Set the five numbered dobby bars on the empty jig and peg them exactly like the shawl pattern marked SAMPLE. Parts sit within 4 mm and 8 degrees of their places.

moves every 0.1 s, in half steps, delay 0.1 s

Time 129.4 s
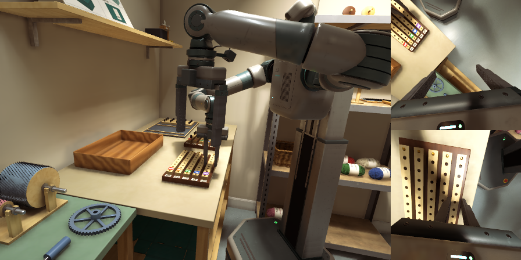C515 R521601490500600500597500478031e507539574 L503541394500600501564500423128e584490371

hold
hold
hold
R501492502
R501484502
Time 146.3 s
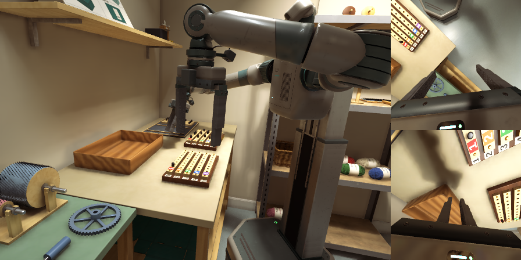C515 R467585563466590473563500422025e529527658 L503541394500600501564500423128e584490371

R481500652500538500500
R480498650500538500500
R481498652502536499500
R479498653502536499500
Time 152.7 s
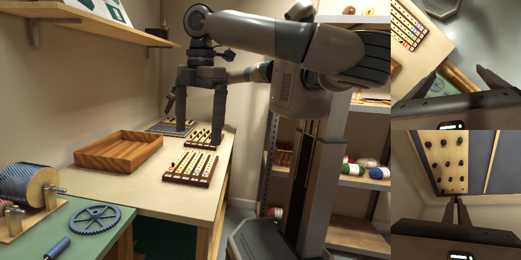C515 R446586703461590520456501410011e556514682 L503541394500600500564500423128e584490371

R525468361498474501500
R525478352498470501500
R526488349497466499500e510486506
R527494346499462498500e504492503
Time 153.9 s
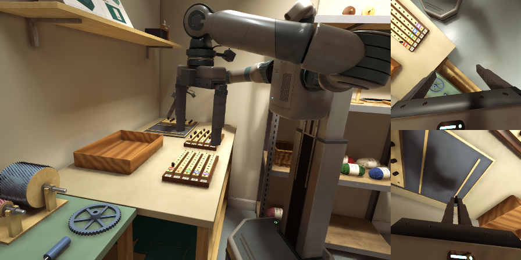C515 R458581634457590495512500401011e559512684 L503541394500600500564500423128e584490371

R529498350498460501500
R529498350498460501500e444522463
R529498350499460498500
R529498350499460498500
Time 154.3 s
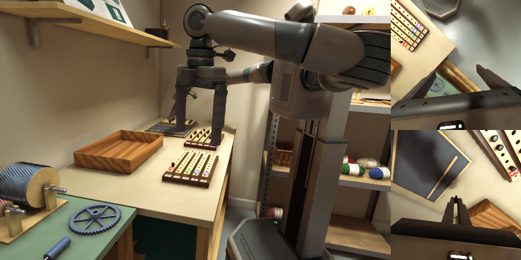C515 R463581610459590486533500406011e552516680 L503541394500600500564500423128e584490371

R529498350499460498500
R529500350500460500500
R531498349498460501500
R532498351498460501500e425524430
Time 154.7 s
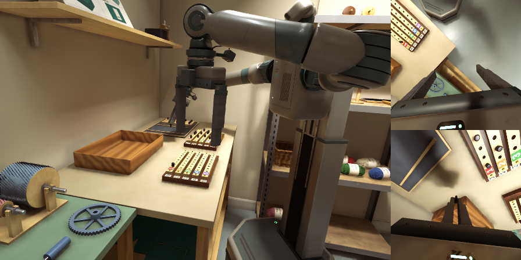C515 R467581586463590477553500415011e542520672 L503541394500600500564500423128e584490371

R532496351498458501500e425522423
R530496352500458500500
R530498352500458500500
R532498351500458500500
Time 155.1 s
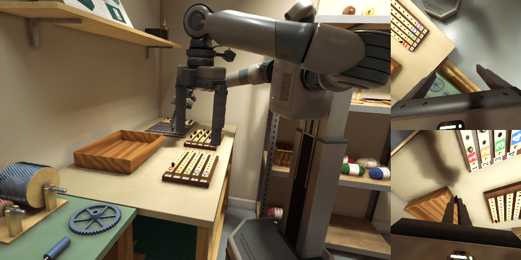C515 R472581562469590470571500429011e531524661 L503541394500600500564500423128e584490371

R532498351498456501500
R533498353498456501500
R533500353498456501500
R533504354500458500500e438512388
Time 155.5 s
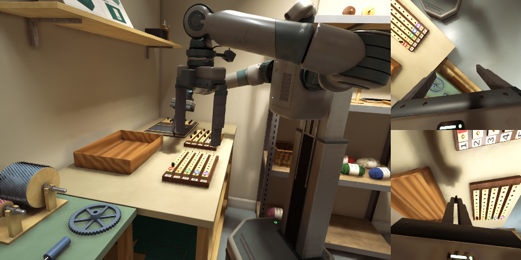C515 R477581538477590463585500448011e520528646 L503541394500600500564500423128e584490371

R532510355500462500500
R531518358498466501500
R529528363498472501500
R527534373498476501500
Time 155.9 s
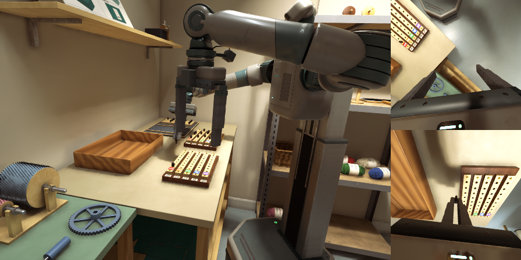C515 R482583515486590459594500467011e511530627 L503541394500600501564500423128e584490371

R522532396500482500500
R518524422500488500500
R511514454
R507506479498496501500
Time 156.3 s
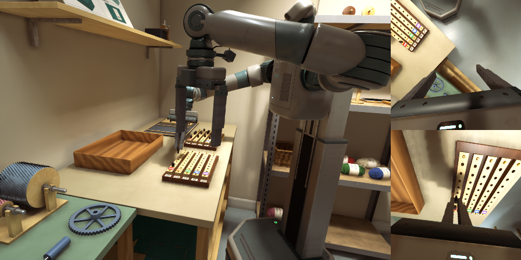C515 R485588498490590458597500477011e507534611 L503541394500600501564500423128e584490371

hold
hold
hold
hold
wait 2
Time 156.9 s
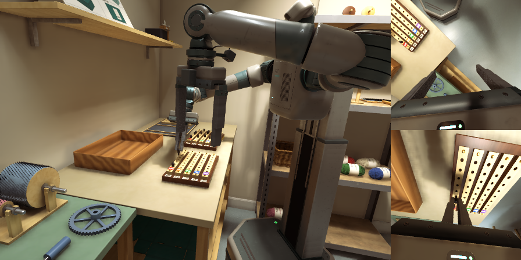C515 R486589496490590457598500478011e507535609 L503541394500600501564500423128e584490371

R501500506
hold
hold
R502498504
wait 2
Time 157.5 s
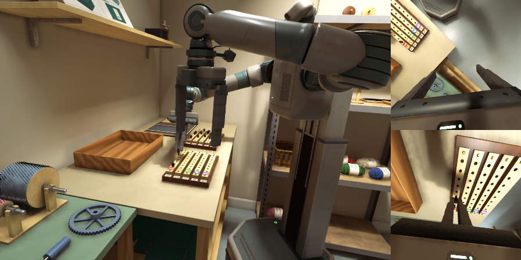C515 R485589497490590457598500478011e507535609 L503541394500600501564500423128e584490371

R501506502
R501516502
R502524504
R502524504
R501524502
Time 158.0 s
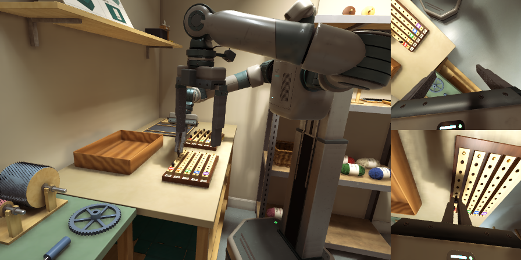C515 R485592497491590458598500478011e507536609 L503541394500600501564500423128e584490371

R501526502
R503526501
R503526501
R503518501
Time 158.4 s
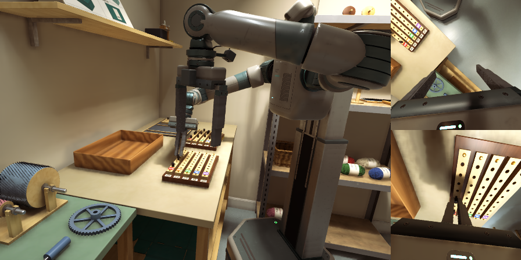C515 R485596497491590457598500478011e508539609 L503541394500600501564500423128e584490371

hold
hold
hold
R502500504500500500514
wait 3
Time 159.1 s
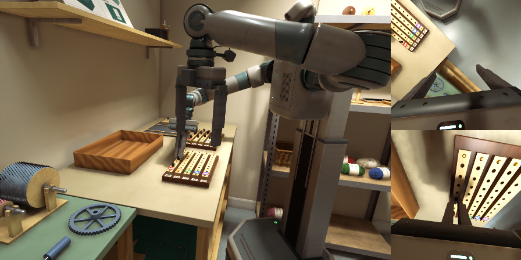C515 R485598497491590457598500478011e509540609 L503541394500600501564500423128e584490371

hold
R501498502
R501484502
R501464502
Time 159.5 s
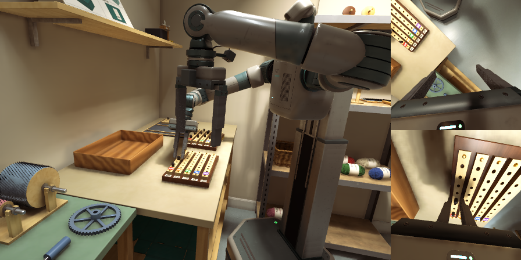C515 R485598497491590457598500478025e509540609 L503541394500600501564500423128e584490371

R500444509500502500500e487466506
R497432526500504500500
R492438557500510500500
R485454592500516500500
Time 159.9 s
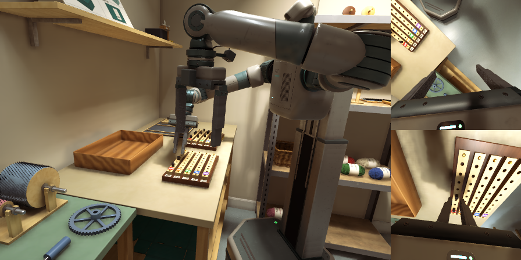C515 R485591498490590458597500477025e507536611 L503541394500600501564500423128e584490371

R482472622500522500500
R479482639500528500500
R476490647500534500500
R475494650500540500500
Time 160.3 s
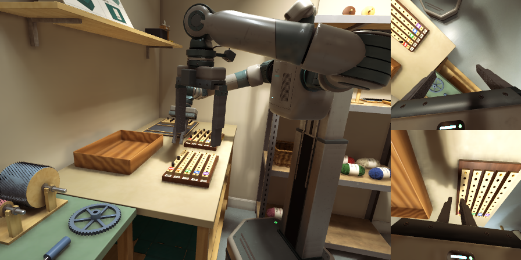C515 R482585515485590459594500467025e511533625 L503541394500600501564500423128e584490371

R474496651500544500500e557482612
R474498651500546500500
R475498653500548500500
R475500653502548499500
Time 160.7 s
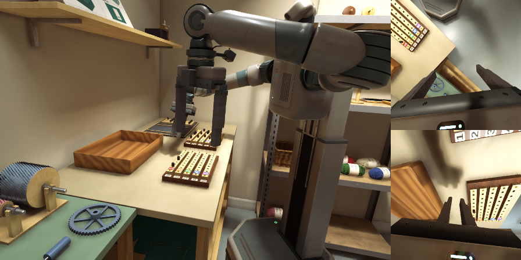C515 R477585538476590463584500446025e519530644 L503541394500600501564500423128e584490371

R475498655502548499500
R475498653502548499500
R475500655500546500500
R476498652500546500500
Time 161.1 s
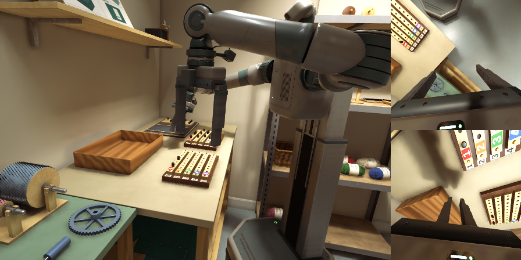C515 R473585562468590471567500426025e530527659 L503541394500600501564500423128e584490371

R477498654500544500500e566464568
R477498654500544500500
R475498655501544502500
R477498654501544502500
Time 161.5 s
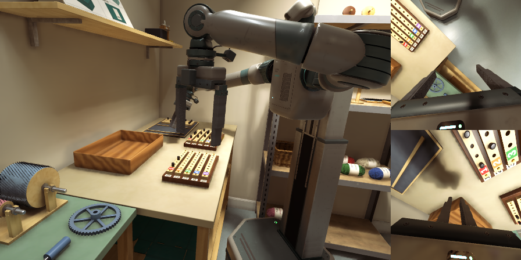C515 R469585587462590479547500412025e542522671 L503541394500600501564500423128e584490371

R477498654501544502500
R479498653502544499500
R477498654500544500500
R477496654500544500500
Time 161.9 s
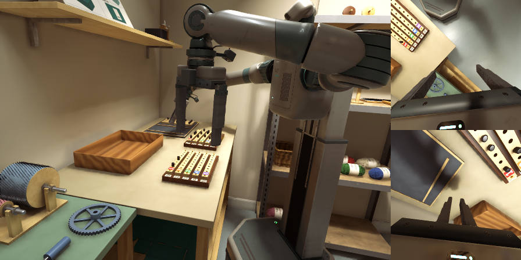C515 R464585611458590489524500403025e552517679 L503541394500600501564500423128e584490371

R479498653500544500500
R480498655502544499500
R479498653503544501500
R479498653501544502500
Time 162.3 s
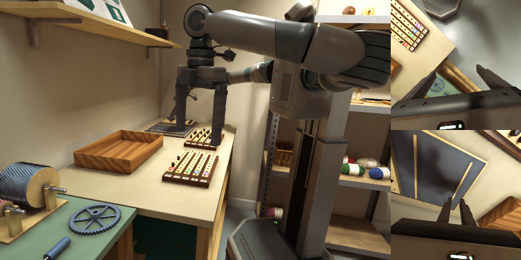C515 R460585635457590499500499400025e559514684 L503541394500600501564500423128e584490371

R482498654501544502500e516482510
R482496654500544500500
R482496654502544499500
R482496654502544499500
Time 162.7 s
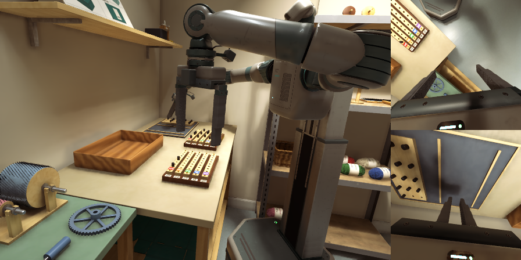C515 R456585660458590510476499403025e563511686 L503541394500600500564500423128e584490371

R483500651503544501500
R483502651501542502500
R484508650501540502500
R484516648501536502500
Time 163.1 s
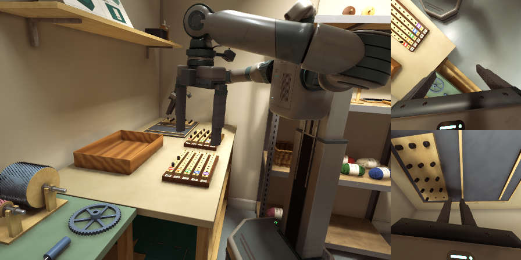C515 R453585684462590520454500411025e562511686 L503541394500600500564500423128e584490371

R484526644503532501500
R484538635503528501500
R486538618503522501500
R490534594503518501500
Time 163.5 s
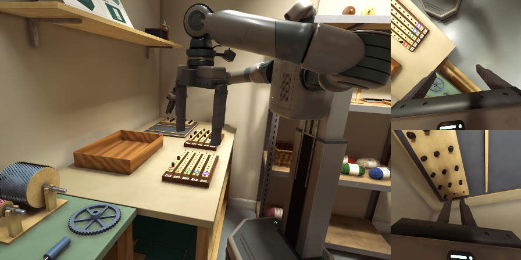C515 R449589707466590526438499421025e557515683 L503541394500600500564500423128e584490371

R493522563
R497512535
hold
hold
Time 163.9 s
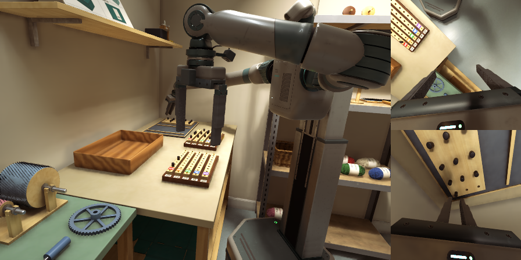C515 R448594720468590529432500427025e551518679 L503541394500600500564500423128e584490371

R502498499500500500500
hold
hold
hold
R502512499e488502493
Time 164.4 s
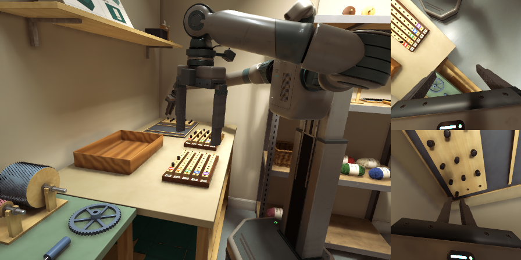C515 R448594721468590529432500427025e550519678 L503541394500600500564500423128e584490371

R502530499
R502542499
R502542499
R502530499
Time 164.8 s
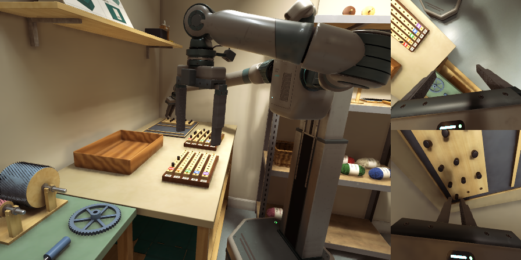C515 R448599721468590529432500427025e549519677 L503541394500600500564500423128e584490371

hold
hold
R504498498500500500483
hold
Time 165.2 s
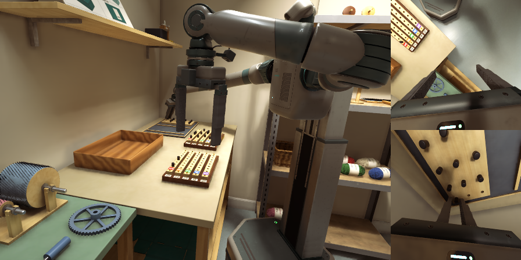C515 R448602721468590529432500427025e549521676 L503541394500600500564500423128e584490371

hold
hold
hold
R502496499500500500496
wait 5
R503496496
R502496495
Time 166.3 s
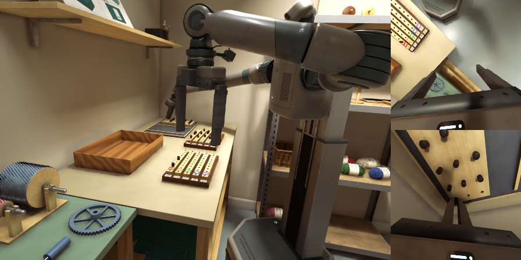C515 R448602721468590529432500427011e548521676 L503541394500600500564500423128e584490371

hold
R503496496
hold
hold
R503474496
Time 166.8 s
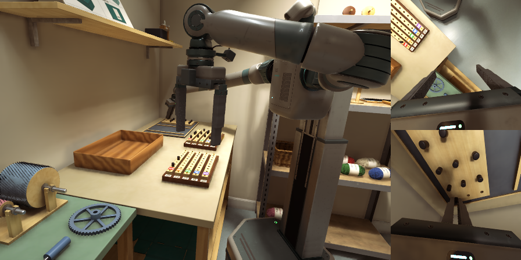C515 R448602721468590530432500427011e549521676 L503541394500600500564500423128e584490371

R505450496
R505424491
R506412484500498500500
R508416458500494500500
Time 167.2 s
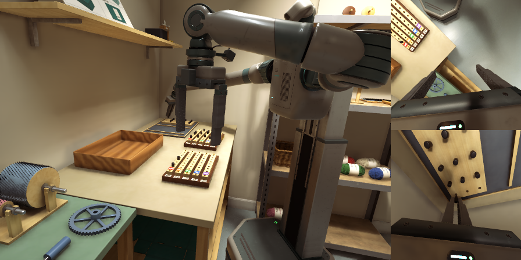C515 R448595720468590529432500427011e550519678 L503541394500600500564500423128e584490371

R511426428500488500500
R518442396500482500500
R522458371500476500500
R525472356500470500500
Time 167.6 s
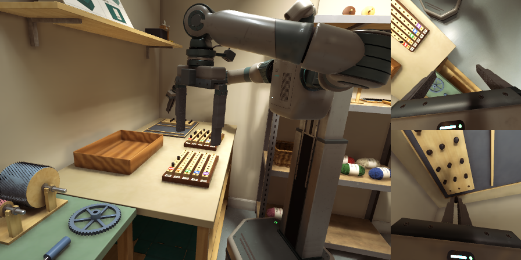C515 R449584708466590528437500422011e556513682 L503541394500600500564500423128e584490371

R525480350498464501500
R525488347497460499500e524484513
R525494345497456499500e515488508
R526498345499456498500e506492504
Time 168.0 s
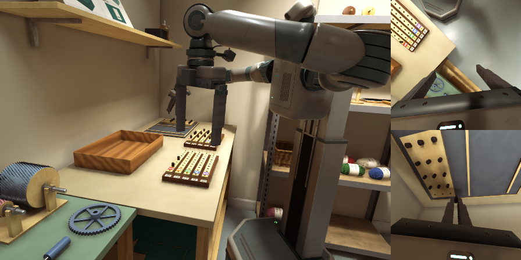C515 R453580685461590521453500412011e562510686 L503541394500600500564500423128e584490371

R526500343499454498500
R526500343497454499500
R526500345497454499500
R526500345497454499500
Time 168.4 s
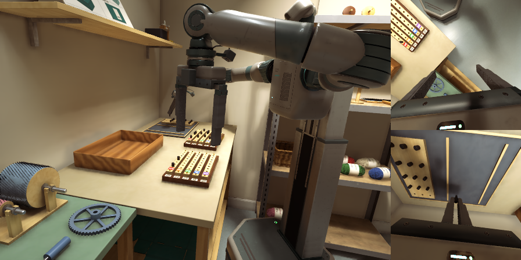C515 R457581661458590511476501403011e564509687 L503541394500600500564500423128e584490371

R526498345498454501500
R526498345500454500500
R527498346500454500500
R527498346499454498500
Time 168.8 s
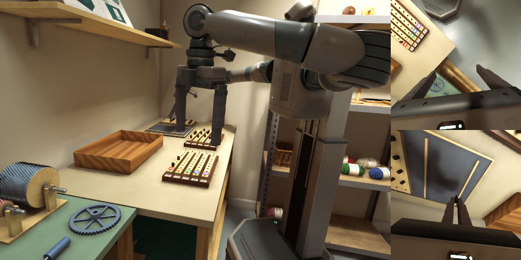C515 R461581636456590500501500400011e561511685 L503541394500600500564500423128e584490371

R527498346499456498500e447522470
R527498346498456501500
R528498348498454501500
R528498348498454501500
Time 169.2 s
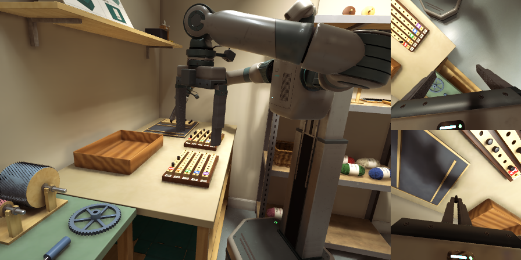C515 R465581612458590489525500403011e554515681 L503541394500600500564500423128e584490371

R530498347500454500500
R529498346500454500500
R530498347500454500500
R530498347500454500500e424530430
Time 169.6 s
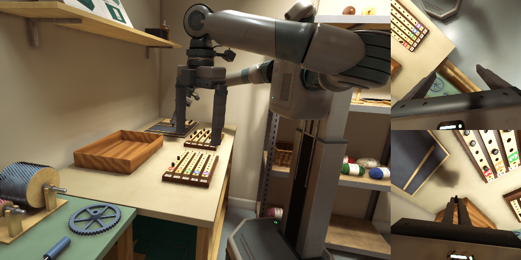C515 R470581587462590479549501413011e544520674 L503541394500600500564500423128e584490371

R531498349499454498500e425526428
R531498349497452499500e423522420
R531498349497452499500
R531498349498450501500
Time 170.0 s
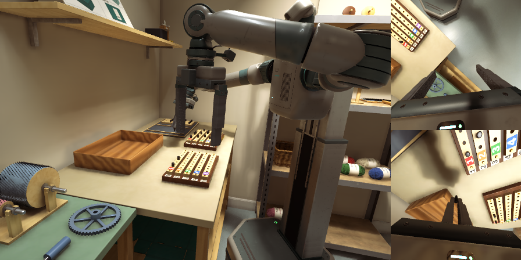C515 R474581563469590470569500428011e532524662 L503541394500600500564500423128e584490371

R531498349500450500500
R534498350500450500500
R534502350500452500500
R533510353498456501500
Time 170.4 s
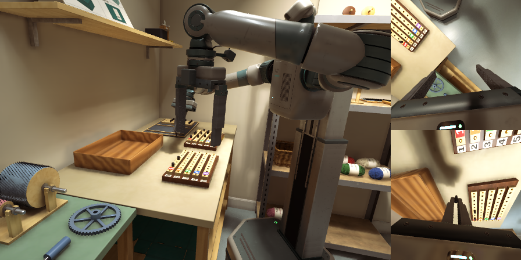C515 R479581539479590463586500450011e521528647 L503541394500600500564500423128e584490371

R532518355498460501500e445520382
R530528361498466501500
R528534371500474500500
R523532393498480501500
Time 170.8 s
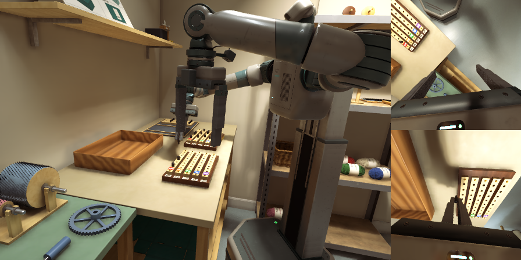C515 R484584516487590459595500470011e512531629 L503541394500600501564500423128e584490371

R519526420499486503500
R510514453
hold
R504502494500498500500
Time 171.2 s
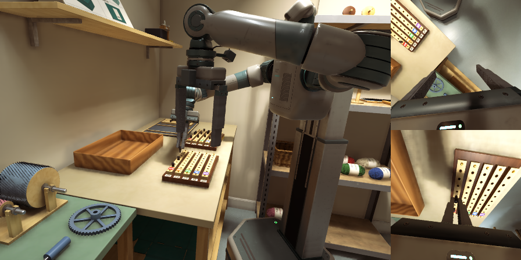C515 R487588503490590458597500477011e508535616 L503541394500600501564500423128e584490371

R503500501
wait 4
R502498504
R501498506
hold
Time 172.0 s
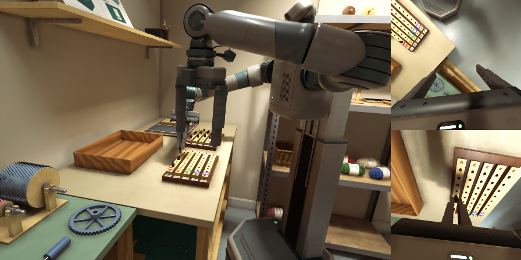C515 R487589503490590458597500478011e508535615 L503541394500600501564500423128e584490371

hold
hold
hold
R501508502
R501518502
